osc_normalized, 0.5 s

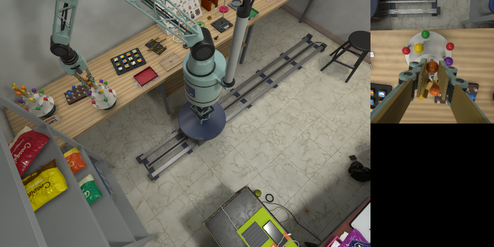R 682 -362 1064, 1 -6 -100, 99 -16 2, 25. Base. Camera 625 701 2131, -22 -36 -91, -79 61 -5

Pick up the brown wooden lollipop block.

[0.001, -0.004, -0.016, 0.000, 0.000, 0.000, 0.63, 0.000, 0.000, 0.000]
